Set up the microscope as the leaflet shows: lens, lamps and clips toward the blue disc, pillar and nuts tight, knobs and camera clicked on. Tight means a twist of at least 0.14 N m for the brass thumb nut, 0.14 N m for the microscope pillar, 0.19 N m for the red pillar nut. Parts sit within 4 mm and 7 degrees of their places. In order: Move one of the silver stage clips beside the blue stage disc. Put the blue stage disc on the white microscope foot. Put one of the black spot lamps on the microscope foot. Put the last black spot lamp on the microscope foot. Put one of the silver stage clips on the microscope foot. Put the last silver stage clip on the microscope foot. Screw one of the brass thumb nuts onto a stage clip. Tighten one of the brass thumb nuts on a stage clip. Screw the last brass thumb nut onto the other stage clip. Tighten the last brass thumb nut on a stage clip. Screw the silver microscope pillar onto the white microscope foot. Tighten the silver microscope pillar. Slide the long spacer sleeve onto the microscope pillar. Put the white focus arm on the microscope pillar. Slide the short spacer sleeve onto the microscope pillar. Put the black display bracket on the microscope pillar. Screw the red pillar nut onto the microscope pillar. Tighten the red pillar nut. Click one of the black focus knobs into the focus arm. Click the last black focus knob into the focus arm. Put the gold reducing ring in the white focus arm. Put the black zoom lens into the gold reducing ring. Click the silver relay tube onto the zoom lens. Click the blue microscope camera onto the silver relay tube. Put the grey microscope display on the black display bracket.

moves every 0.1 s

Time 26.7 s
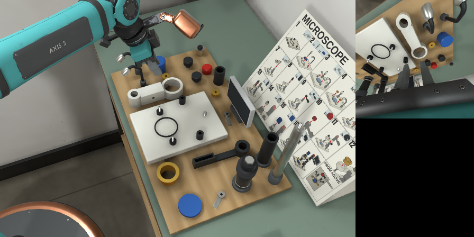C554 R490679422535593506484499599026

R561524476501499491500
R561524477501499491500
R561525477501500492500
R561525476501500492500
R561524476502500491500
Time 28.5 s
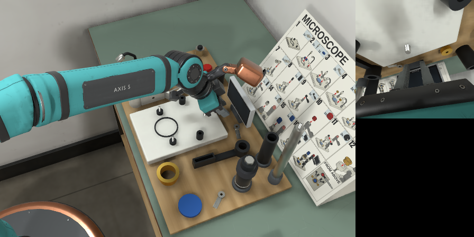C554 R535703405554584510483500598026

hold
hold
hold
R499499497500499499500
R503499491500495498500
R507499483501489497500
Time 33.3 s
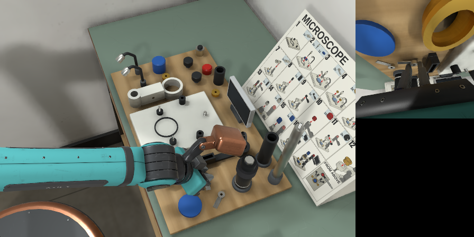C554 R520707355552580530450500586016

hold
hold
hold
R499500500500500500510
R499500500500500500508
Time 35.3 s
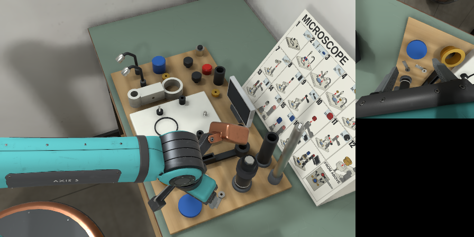C554 R511697337515598509417507556085

R487520493487480517500
R489515494491485513500
hold
hold
hold
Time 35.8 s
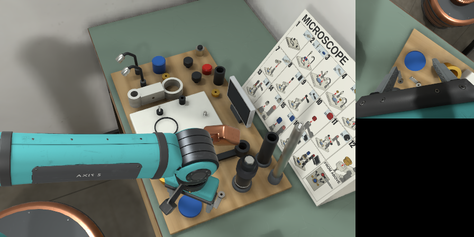C554 R508702335500600500409500541085

hold
hold
R499500500
hold
R499500501
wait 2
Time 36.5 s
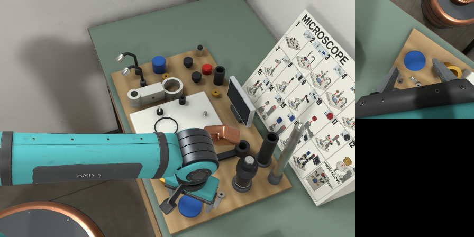C554 R508703336500600500409500541085

hold
R499507499500500500488
R499515499
R499519499
R498517499
R498510500
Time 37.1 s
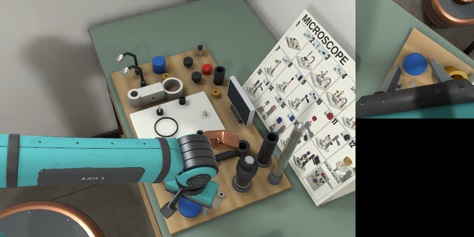C554 R508708335500600500409500541073

hold
R499500500
hold
R499499500500500500460
R499499500500500500460
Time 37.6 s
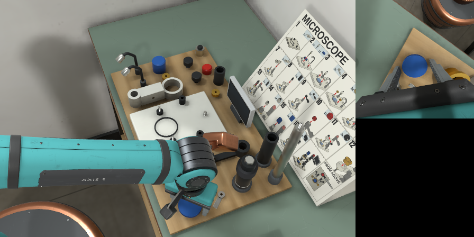C554 R508710335500600500409500541061

R499499500500500500460
R499499500500500500490
R499493500500500500490
R499482500500499500490
R497469507500497500500
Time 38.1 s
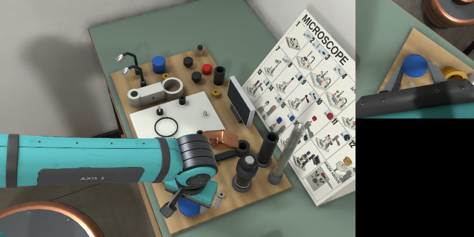C554 R508707336500600500408500540059

R494460520500493500500
R490463536500491500500
R486473550500490500500
R484484558500490500500
R482490562501490500500
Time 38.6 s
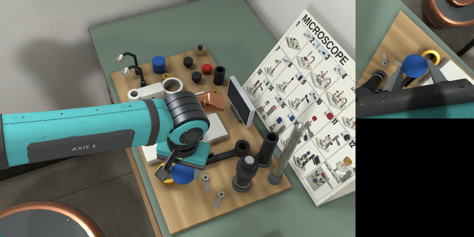C554 R503694354500600499404500528059

R482493563501490500500
R482493563501490501500
R482494564501490501500
R482495564501489501500
R483504558501490500500
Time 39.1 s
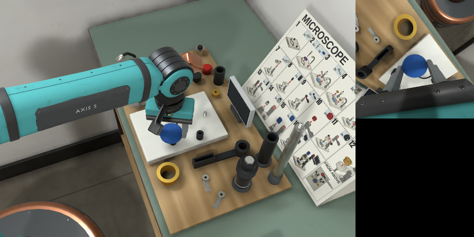C554 R496692381500600499401500512059

R486517548501490500500
R490526533501492500500
R495526517501494500500
R497519506
hold
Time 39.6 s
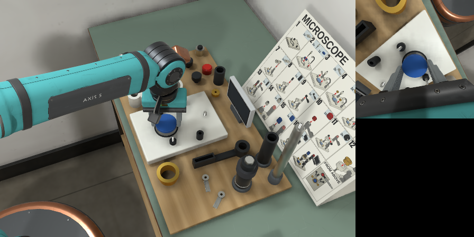C554 R493701392500600500400500503059

hold
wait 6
R500500498
R500501498499500500500
R499502498
R499502499
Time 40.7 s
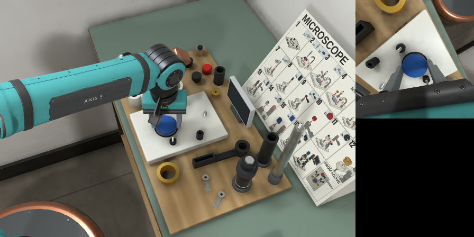C554 R493702392500600499400500503059

R499503499
R499504499
hold
hold
hold
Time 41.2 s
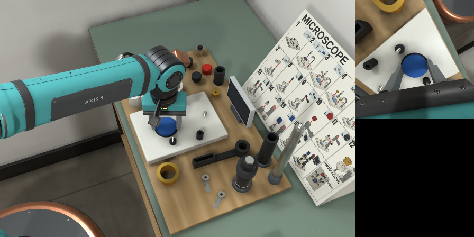C554 R493704392500600499400500503059

hold
R499499499500500500513
hold
hold
hold
R500493500500501499500
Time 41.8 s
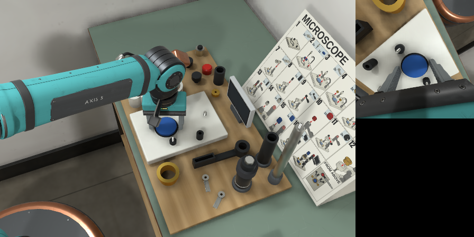C554 R492704392500600499400500503072

R500482500501503498500
R497469506502508496500
R492457516504515493500
R485456529505521490500
R479462541507524489500
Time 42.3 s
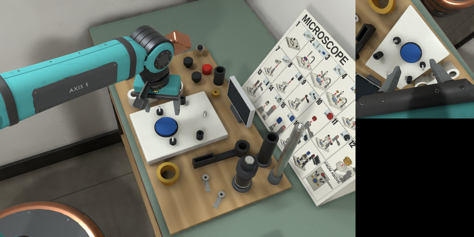C554 R490690398509600503403508522072

R475471549509525488460
R473477553510525489500
R472478554511525489500
R472478554512525489500
R472478554513525490500
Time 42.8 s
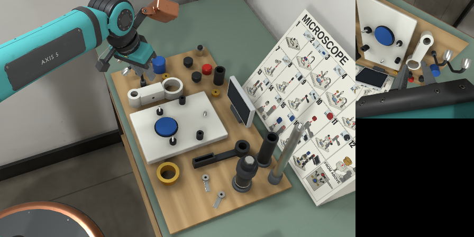C554 R479681419526596509418517555032

R471479554514525490500
R472485555516525490500
R472495554519527490500
R476511547519526490500
R482527534518523492500
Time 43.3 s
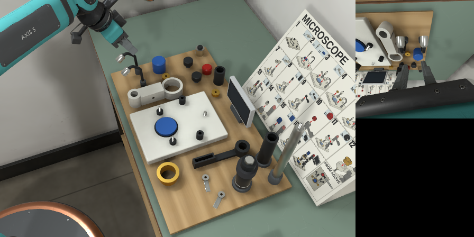C554 R467678444548586517452509587032

R489534520515517494500
R495530509510511496500
R498519502506506498500
R499509500
hold
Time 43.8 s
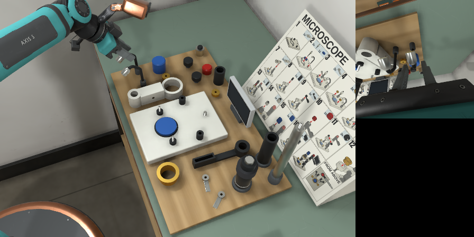C554 R465688448554582521465500594032

hold
hold
R504505500499499500488
R508512502
R512519504
R513520505500499500500
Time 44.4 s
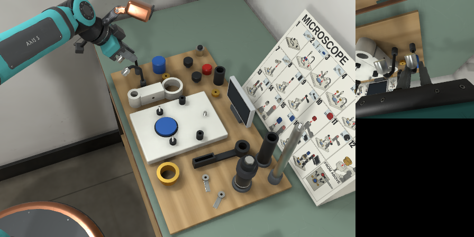C554 R467691448554582520464501593020

R511517504
R509513503
R505507501
hold
hold
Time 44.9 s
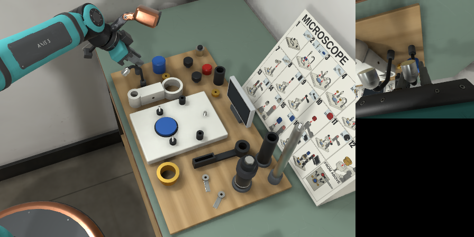C554 R472698450553582521463501593020

hold
R499499500500500500480
hold
hold
hold
R499492499
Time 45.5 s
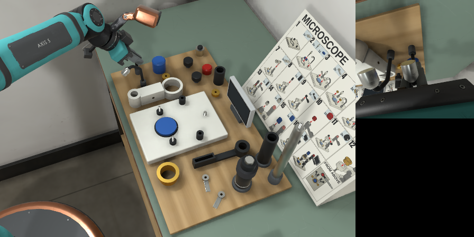C554 R472698450553582521463501593009

R499479499
R504467495501496500500
R512461487501490500500
R523466477500484500500
R533476467500479500500
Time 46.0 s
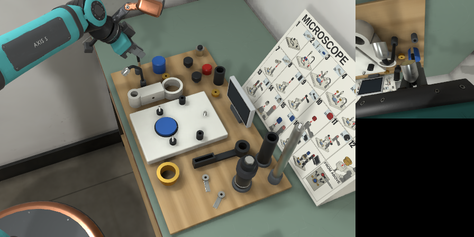C554 R475687447551582526454500589009

R540486461500477501500
R543491457500477501500
R543491456500477500500
R542492456499477500500
R541493457499476500500
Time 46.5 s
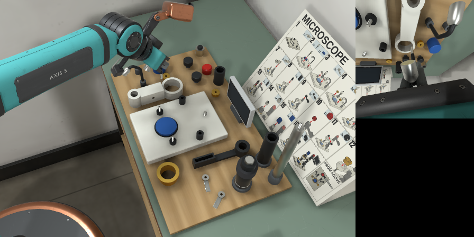C554 R493682430538583541427500568009

R540496459499477500500
R532502467500480500500
R520509478500485500500
R509511489499491500500
R502508496
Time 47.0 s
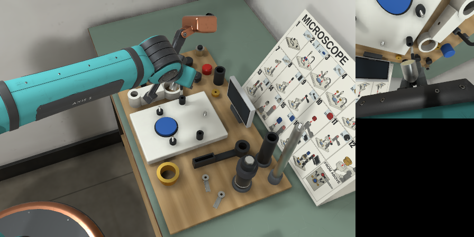C554 R506684417525584549411500546009

hold
hold
hold
hold
R499500499500499500500
R499502499500498499500
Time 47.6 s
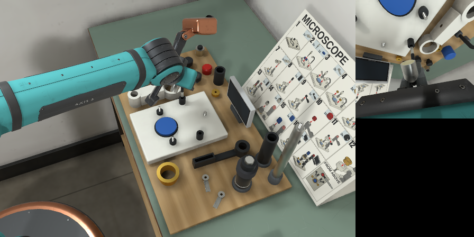C554 R506686417524584549410500544009

R499503499
R499503499
R499503499
R499504499
hold
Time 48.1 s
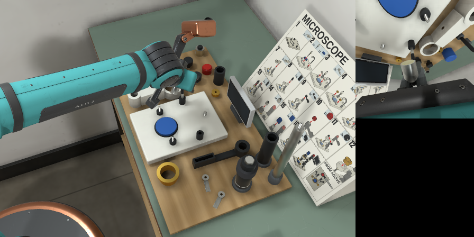C554 R506688417524584549410501543009

hold
hold
hold
R499505499
R500510499
R500513499
